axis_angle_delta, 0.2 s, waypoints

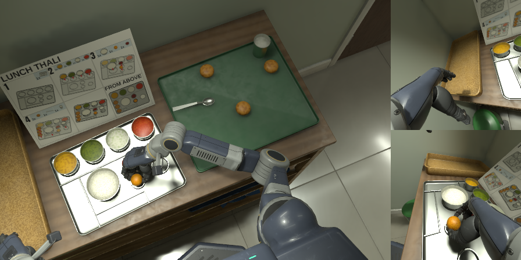R 484 -37 44, -27 30 -91, 75 67 0, 20, tips 15 22 124, 15 70 125, 6 45 63, -10 42 56, -22 41 51. L 469 309 199, 0 0 -100, -97 -24 0, 96, tips 15 12 123, 21 -106 124, 4 -106 125, -13 -107 122, -28 -104 102. Base. Camera 121 19 1369, 26 -22 -94, -64 -77 0

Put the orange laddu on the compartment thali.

right position: 0.1 0.0 -1.0; gripper: 0.5; thumb: 0.1 0.9 -0.2; index: 0.1 -0.8 -0.2; middle: 0.0 0.0 0.0; ring: 0.0 0.0 0.0; little: 0.1 0.0 0.0
left position: 0.0 0.0 0.0
base: 0.0 0.0 0.0
